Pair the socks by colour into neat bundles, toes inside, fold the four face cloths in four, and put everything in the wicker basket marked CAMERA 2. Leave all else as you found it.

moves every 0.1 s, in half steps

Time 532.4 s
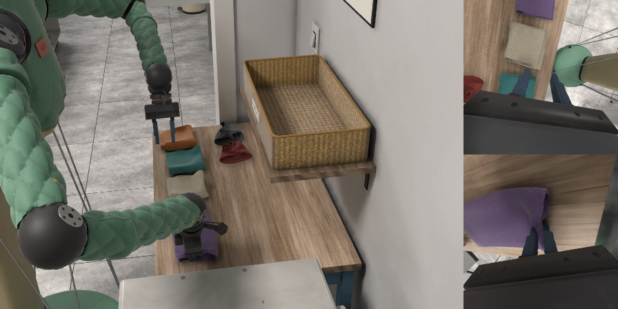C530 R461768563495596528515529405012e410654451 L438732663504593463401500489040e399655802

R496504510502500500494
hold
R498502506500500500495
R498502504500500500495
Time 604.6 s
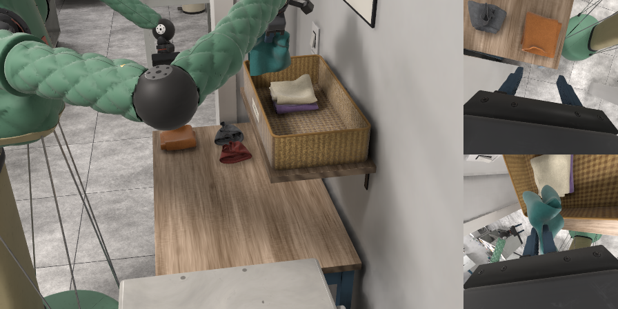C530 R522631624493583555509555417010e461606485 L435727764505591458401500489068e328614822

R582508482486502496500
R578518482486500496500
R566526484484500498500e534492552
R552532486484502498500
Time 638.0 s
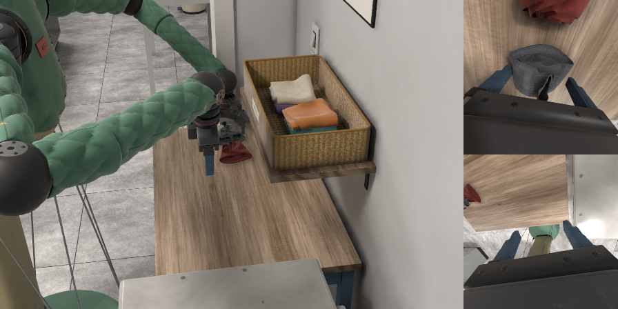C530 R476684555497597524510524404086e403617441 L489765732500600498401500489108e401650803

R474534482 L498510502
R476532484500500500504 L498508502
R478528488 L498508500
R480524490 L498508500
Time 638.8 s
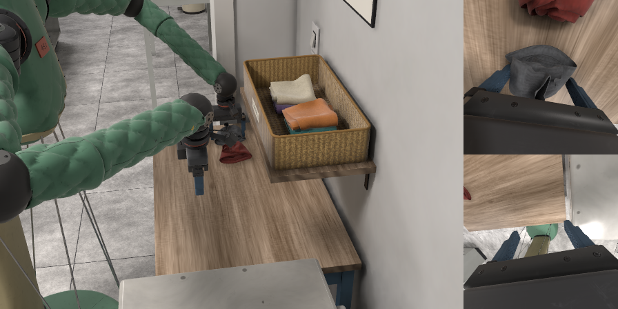C530 R470694551497597524510525404090e396618438 L490768732500600498401500489108e401652802

hold
hold
L498500500502500500500
hold
R498496504
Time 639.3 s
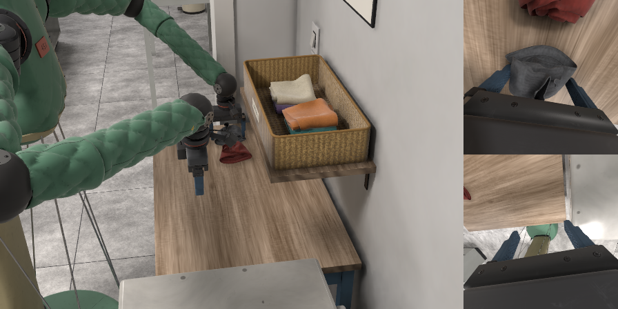C530 R470694551497597524510525404090e396619438 L490768732501600499401500489108e401652802

hold
R498496504
hold
hold
L496500502500500500497
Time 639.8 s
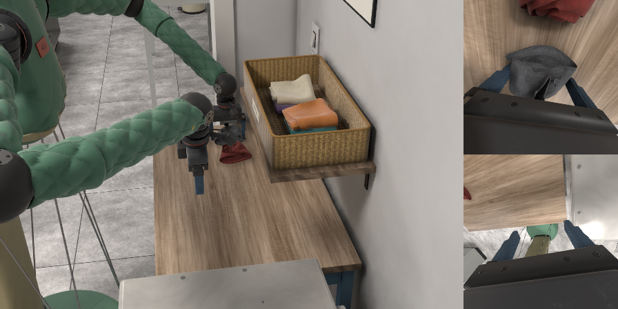C530 R470694552497597524510524404090e396619439 L490768732501600499401501489108e401652802

hold
hold
L498500500500500502489
hold
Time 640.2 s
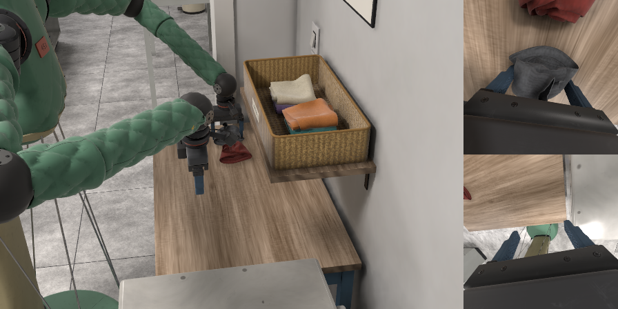C530 R470694552497597524510525404090e396619439 L490768732501600499401500489094e401652802

hold
L498500502500500500490
hold
hold
hold
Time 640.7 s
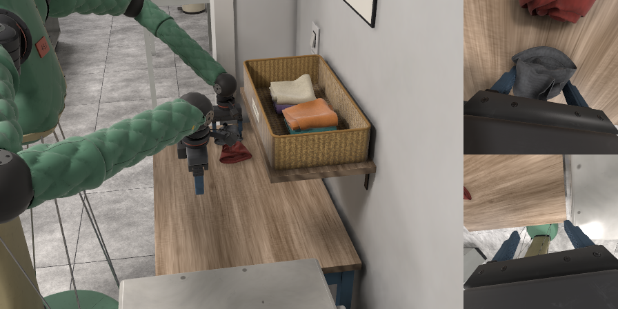C530 R470694552497597524510525404090e396619439 L490768732501600499401501489085e401652802

L496500500500500502490
hold
hold
hold
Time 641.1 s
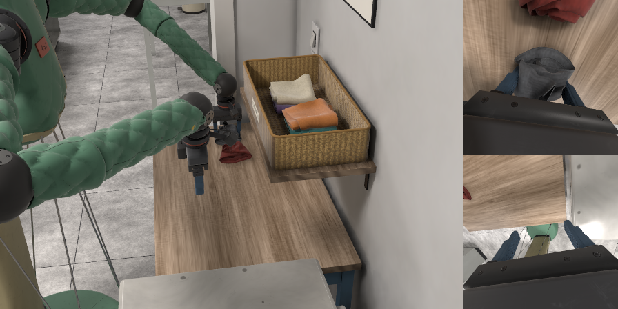C530 R470694552497597524510525404090e396619439 L490768732501600499401500489075e401652802

L498500502500500500490
hold
hold
hold
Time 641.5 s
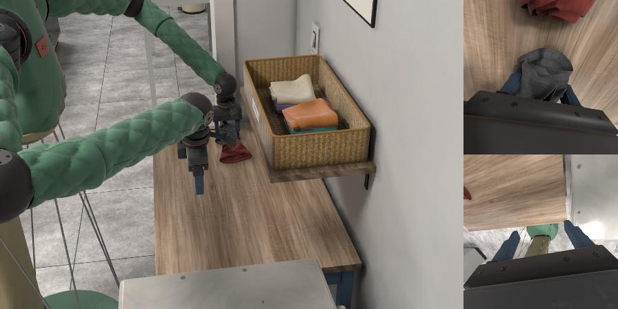C530 R470694552497597524510525404090e396619439 L490768732501600499401501489065e401652802

L496500500500500500490
hold
hold
L498500502
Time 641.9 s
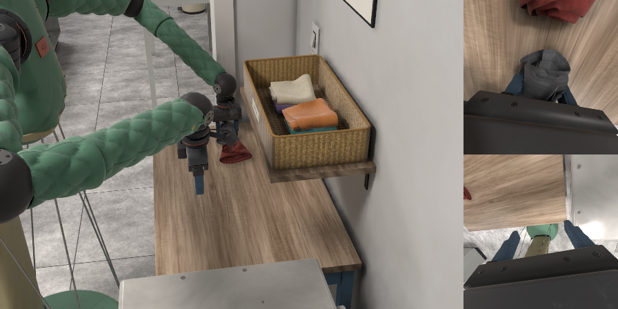C530 R470694552497597524510525404090e396619439 L489768732501600499401501489055e401652802

L498500502500500502495
hold
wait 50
L498498500500500500494
L498498498500500500490
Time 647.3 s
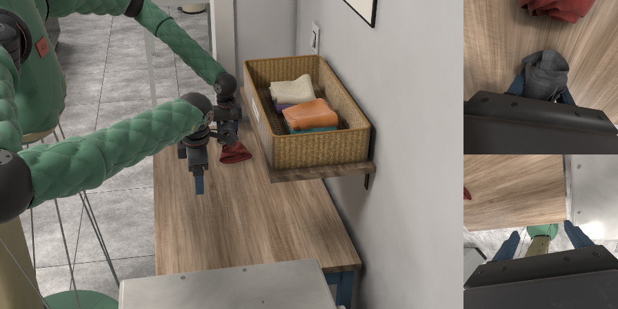C530 R470694552497597524510525404090e396619439 L490768732501600499401500489050e401652802

L498496498
L496494498
L496488498
L498480496498500500500
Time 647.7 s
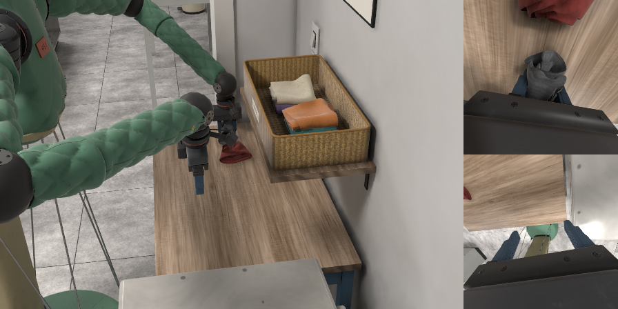C530 R470694552497597524510524404090e396619439 L489766732500600498401500489040e401652802

L498472496e508488500
L498466498498500500500
L498460498
L496460496498500500500
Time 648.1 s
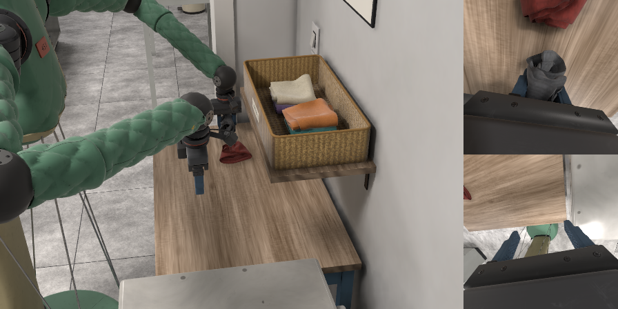C530 R470694552497597524510525404090e396619439 L489759731500600497401500489040e400649803

L496458492
L496454492498500500500
L496450490
L496448488498500500500
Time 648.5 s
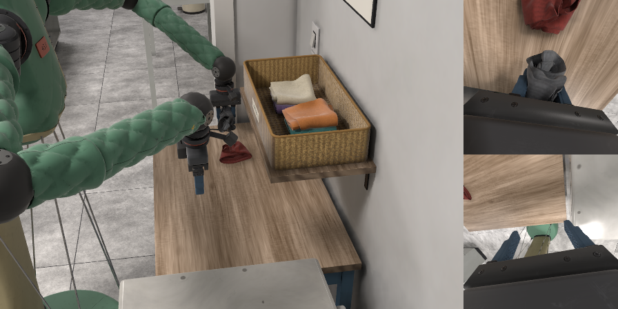C530 R470694552497597524510524404090e396619439 L489750729501600496401500489040e399645805

L496456488498500500500
L496464490
L498480494
hold
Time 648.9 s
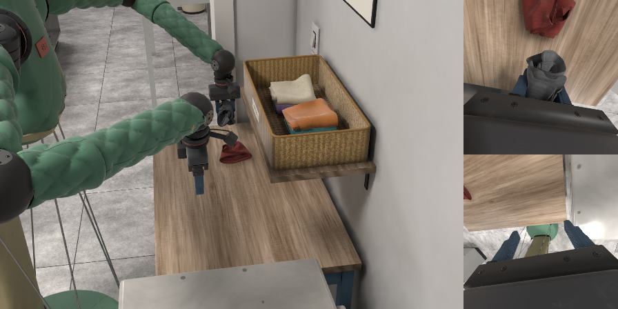C530 R470694552497597524510525404090e396619439 L489744727501600495401500489040e398643806

hold
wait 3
L496498502
L496498504
hold
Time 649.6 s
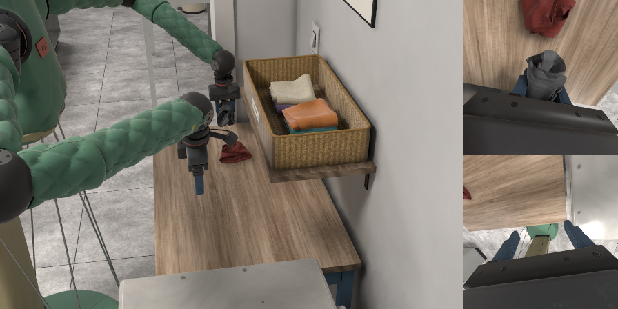C530 R470694552497597524510524404090e396619439 L488744727501600495401500489040e398643806

hold
hold
L496482500498496500500e508492498
Re516496506 L494464496498492500500
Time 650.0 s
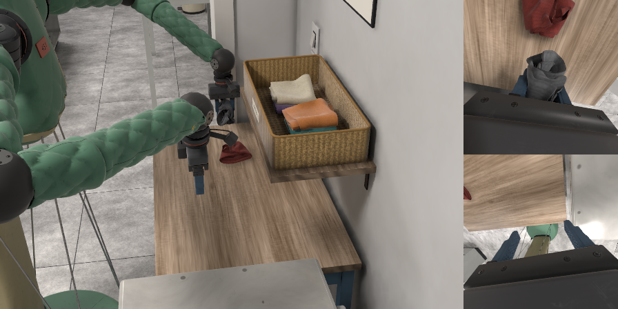C530 R470694552497597524510524404090e396619439 L488742727501600494401500487040e397642807

L492444494498488500500
L492432490498486500500
L492424486498484500500
L490420484498482502500
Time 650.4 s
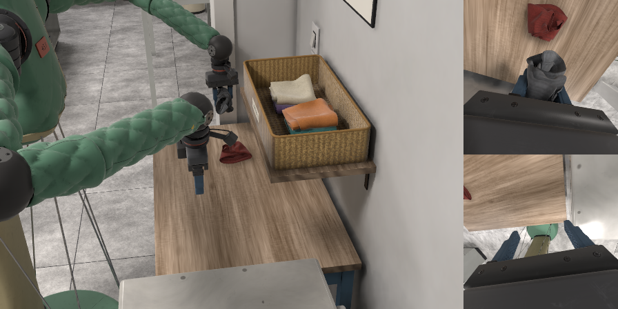C530 R470694552497597524510525404090e396618439 L487728725501600493403500476040e395638809

L492418484498482502500
L492418482498482502500e506476502
L494418480498480502500e508474502
L494414480496476502500e508478500
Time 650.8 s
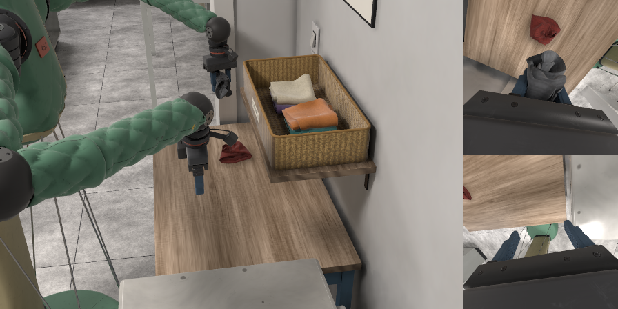C530 R470694552497597524510524404090e397618439 L486710721501600492408498462040e394632810

L494410476496474502500e510476500
L494408474496472502500
L494404472496472500500
L494406470496472502500
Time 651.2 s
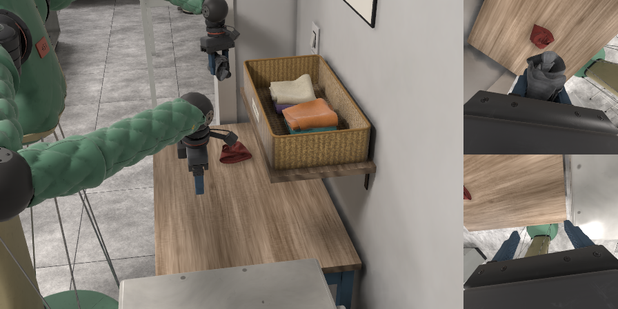C530 R470694552497597524510524404090e397618439 L485691715503599490417496444040e394627811

L496408466496472502500
L500414464496472502500e534474486
L500422460496472502500e536478484
L502428456496472502500e542482480
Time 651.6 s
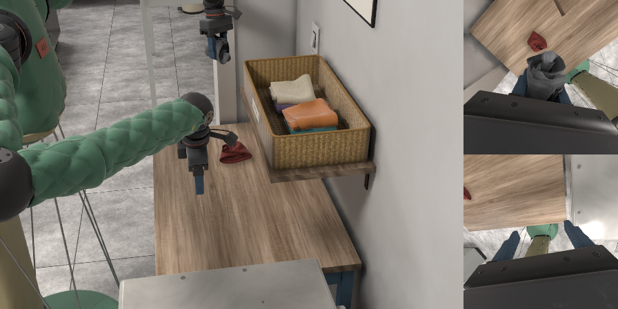C530 R470694552497597524510524404090e397618439 L485673706504599488431493428040e399621809

L510432448496470502500
L516436442496470502500
L524436434496472502500
L528444428496472502500
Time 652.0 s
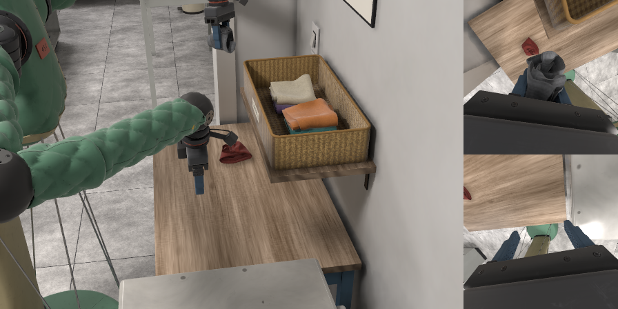C530 R470694552497597524510524404090e396618439 L490660693505599486449491415040e410618803

L530452422496470500500
L532464422496470500500
L532478424498474502500e576490442
L532486424498478502500e572492442
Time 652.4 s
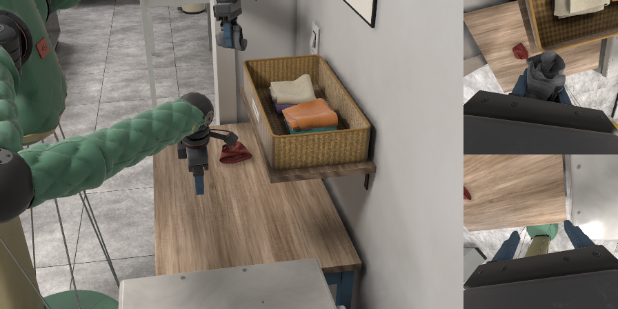C530 R470694551497597524510525404090e396618439 L497654676507599486467489406040e426615793

L534490424496482500500e568498440
L536494418496482500500e574502428
L540492416498482500500
L542490412498482500500
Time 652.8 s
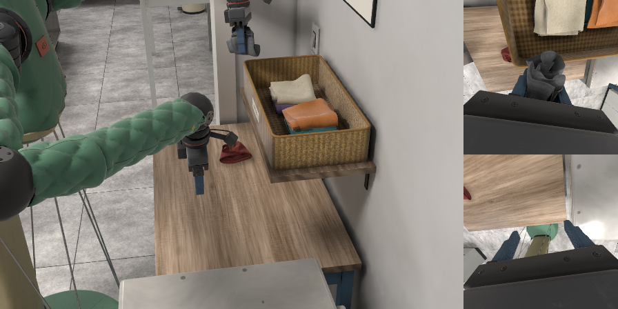C530 R470694551497597524510524404090e397617439 L506653658508599485480487403040e440614779

L544492412498482500500
L544494412496480500500e566498414
L544494416496480498500
L546494414498482498500
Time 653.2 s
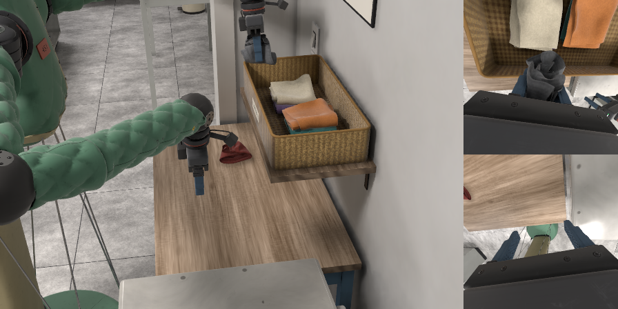C530 R470694551497597524510525404090e396618439 L516652639510598485495485401040e453613763

L546492414498482500500
L546496416496482500500
L546496422496482500500e544500412
L544496424498484498500e540496412
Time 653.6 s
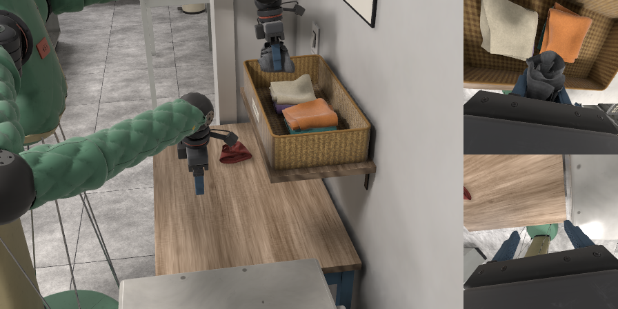C530 R470694551497597524510525404090e397618439 L527652621511598484508484402040e463612745

L544496424498490498500e536498406
L546500422
L550500422
L552502422
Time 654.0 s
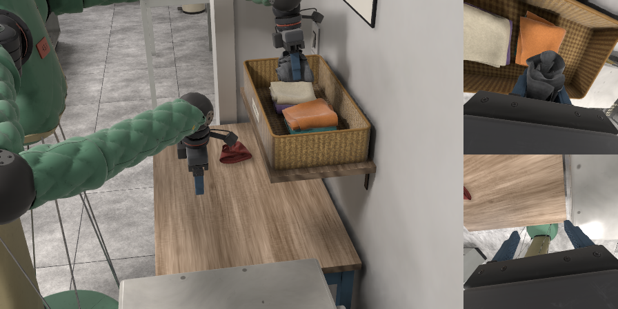C530 R470694551497597524510525404090e397618439 L538652604512598484511483402040e470611726

L550506426
L550508426e524504392
L548508432e520502392
L544506438e514506398
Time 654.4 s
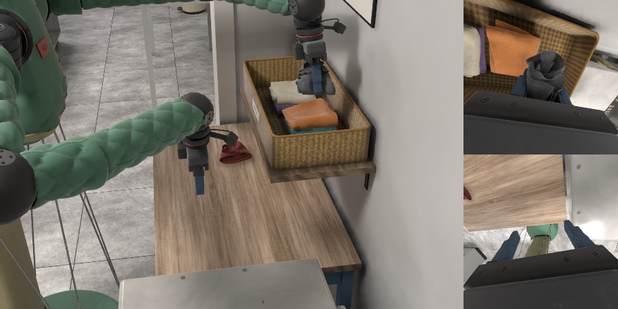C530 R470694551497597524510525404090e397617439 L549655588511598484511483402040e474611707

L538510448e510510406
L532512456
L526514466
L520520474
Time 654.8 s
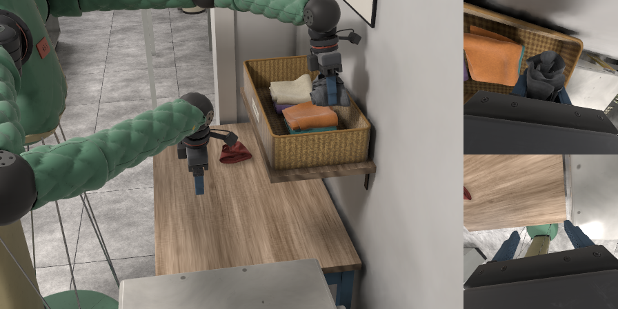C530 R470694551497597524510525404090e397618439 L556658578512598484511483402040e476612692

L518526480
L514536482
L512546486
L508550488
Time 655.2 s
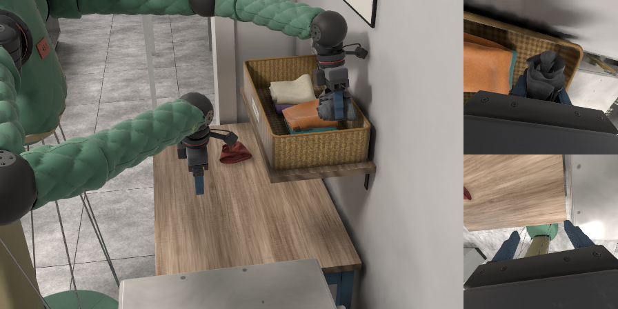C530 R470694551497597524510525404090e397618439 L560667574512598484511483402040e476617686

L504540494e498522460
L502528500
L498512502
hold
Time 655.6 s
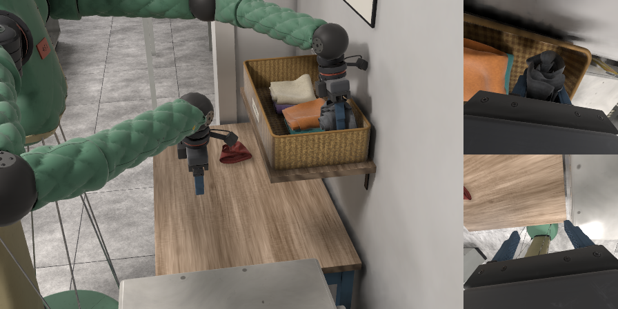C530 R470694551497597524510525404090e397618439 L561673574512598484511483402040e476620684

hold
hold
hold
R498498502 L498504502
L496512504502500500500
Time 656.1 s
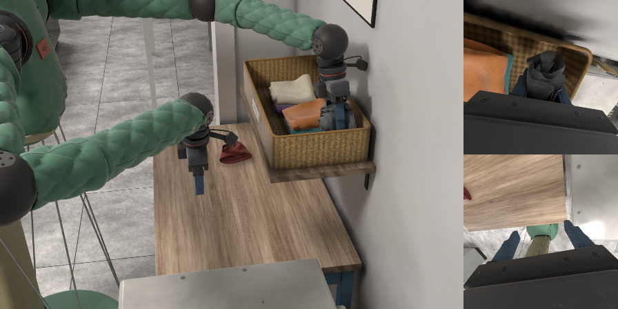C530 R470694551497597524510525404090e397618439 L561674574512598484511483402040e476620684

L496522506504500502500
L496524506504500502500
L496524506504500502500
L496522508504500502500
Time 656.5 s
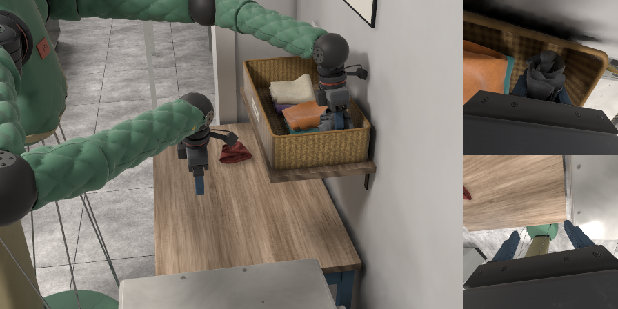C530 R470694551497597524510525404090e397618439 L561680574510599487511486402040e475623682

L496520506504500502500
L496520506
L496516504502500502500
L498516506
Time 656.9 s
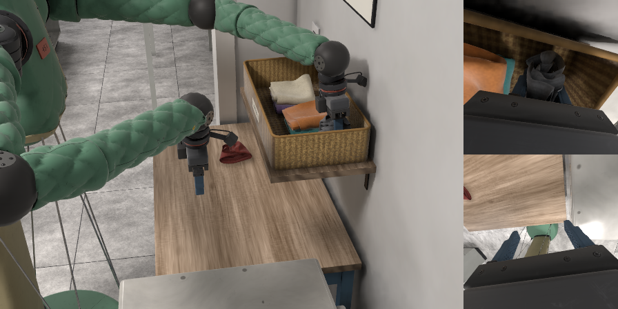C530 R470694551497597524510525404090e397618439 L560685575509599489511489401040e475625681

L498512504502500502500
L496512506
L496506504
L496504504
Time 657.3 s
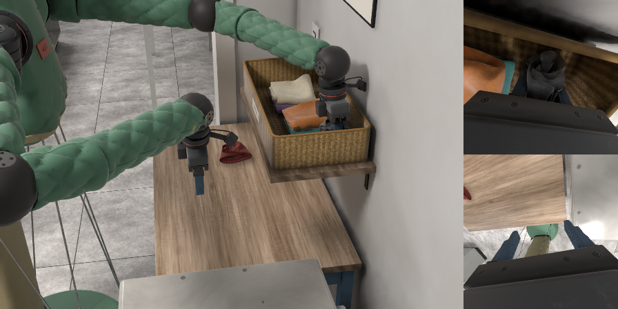C530 R470694551497597524510525404090e397618439 L561688576508599490511489401040e475627680

hold
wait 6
L496494502500500500506
L496494500500500500518
L496494498
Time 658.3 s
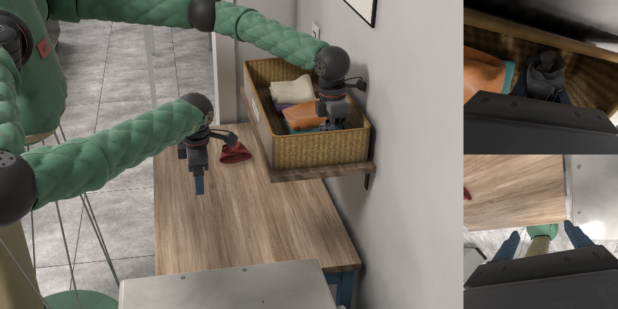C530 R470694551497597524510525404090e397618439 L560688576508599490511489401051e475627680

L498494496500500500520
hold
L496494498500500500512
L496494498
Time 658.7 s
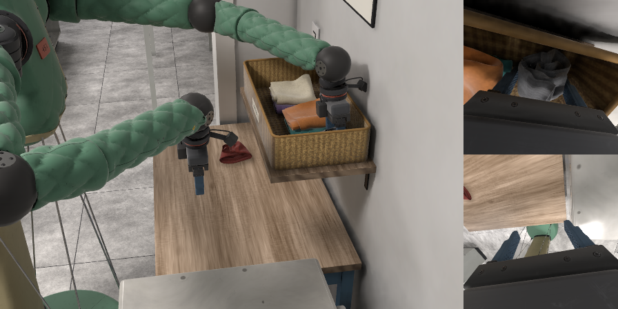C530 R470694551497597524510525404090e397618439 L561687575508599491511490401082e475627679

L498492498
L498488502
L496484502e498490472
L496478502e498490472
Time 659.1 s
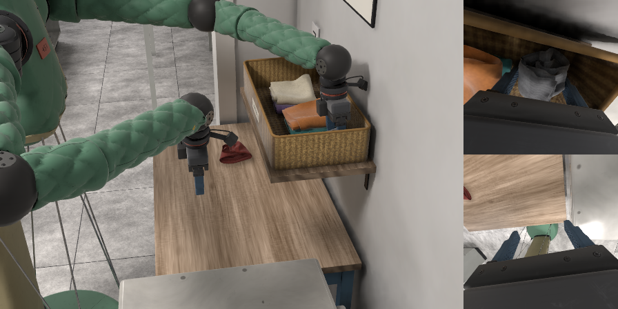C530 R470694551497597524510525404090e397618439 L561686574508599490511490401083e475625679

L496472502
L494472502
L494470502500500500503
L494466504
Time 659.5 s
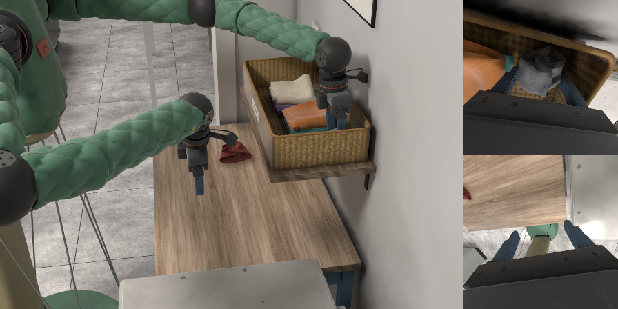C530 R470694551497597524510525404090e397618439 L560680574508599490511490401085e475622679

L494462504
L492458504
L490456504
L488454506
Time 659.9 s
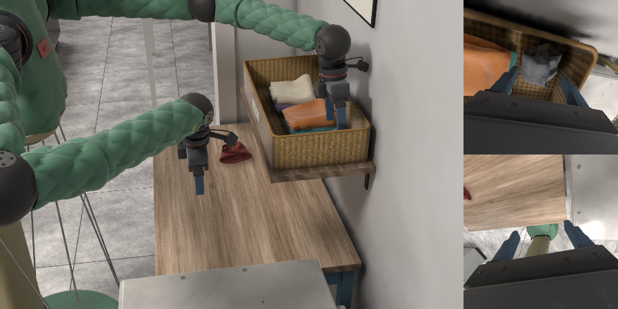C530 R470694551497597524510525404090e397618439 L559673574508599490511490401086e475619681

L484452508500500500503e500480486
L480450510e500478492
L476448512500500500504e500476498
L474456510e502484494
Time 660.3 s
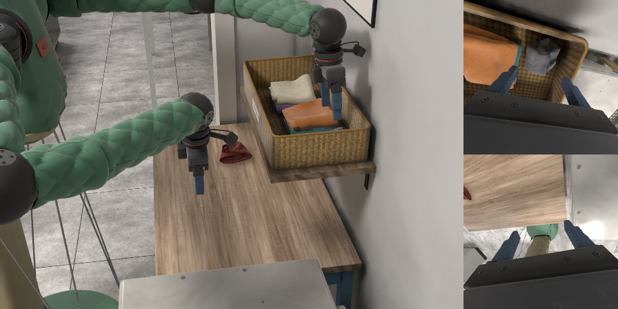C530 R470694551497597524510525404090e397617439 L556663576508599491511490401090e476613685

L480466508
L490478506
L494494504
hold
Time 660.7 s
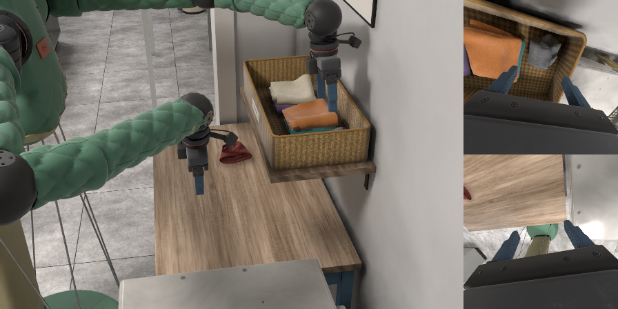C530 R470694551497597524510525404090e397618439 L554659577508599491511490401090e476611687

hold
L488494516
L478490534500500500503
L468488554
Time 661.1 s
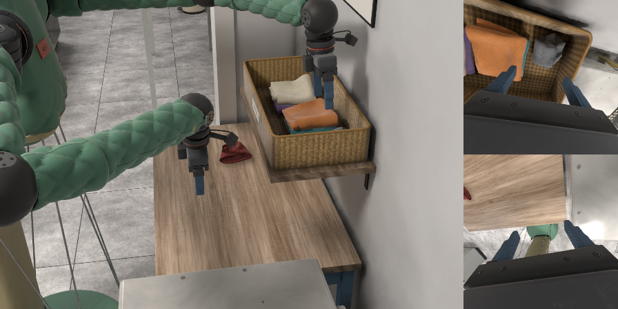C530 R470694551497597524510525404090e397618439 L551658581508599491511490401093e476611691

L460486566
L456486574e494504566
L454488576500500500504e492502568
L454490574e490506566
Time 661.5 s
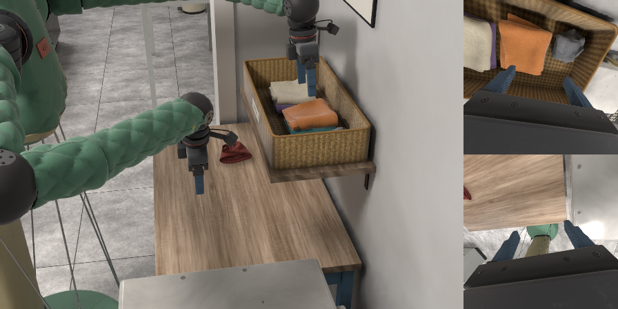C530 R470694552497597524510524404090e397618439 L542656596509599491511490401097e474610709

L454492574e488508564
L452490576e484508570
L452492576500500502504e482510566
L452494578500502502500e480508566
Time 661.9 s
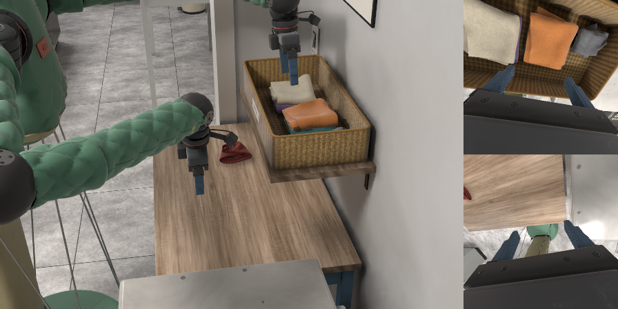C530 R470694551497597524510525404090e397617439 L532655612508599491511490401101e470611728

L450496580500506500500e476508570
L448496584502516500500e472510574
L446498586502522500503e468510572
L444498590502526500500e464510576
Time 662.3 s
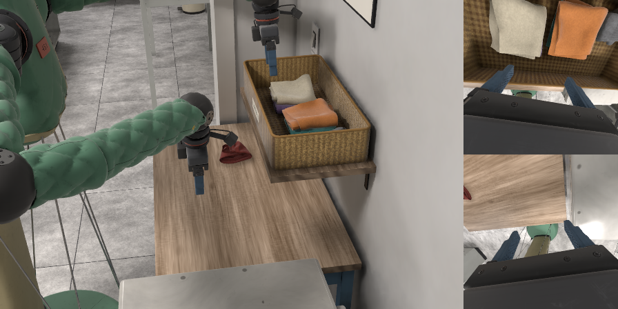C530 R470694552497597524510525404090e397618439 L521655630508599490499491400104e462612746

L442496592502526500500e458506580
L440498594502526500500
L440498598502528500503
L440500596502528500500
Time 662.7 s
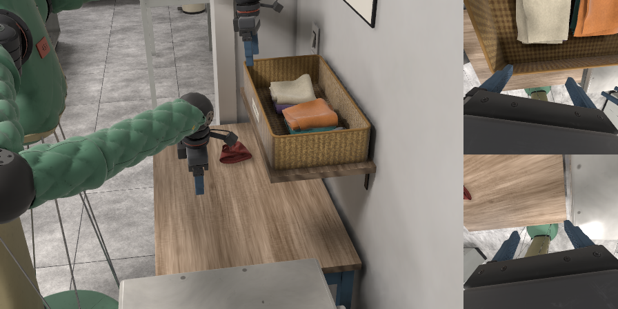C530 R470694552497597524510525404090e397618439 L509655649507599490479492403107e451613766

L442500592502526500500
L444500590502526500500e444504566
L448500584502526500503e442502564
L454502578502526500500e448504552
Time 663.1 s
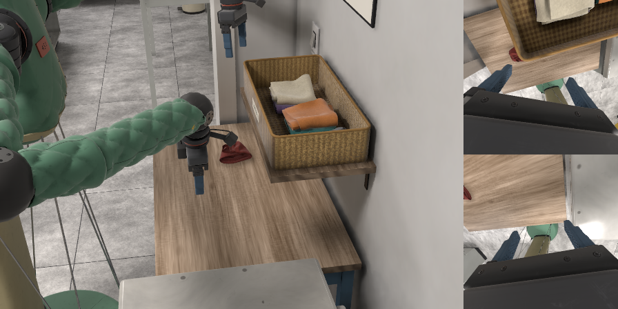C530 R470694552497597524510525404090e397617439 L498655668506599490460493408110e437614782

L458504574502528500500
L462508568502528500500
L466510564502528500500
L466524562504528500500
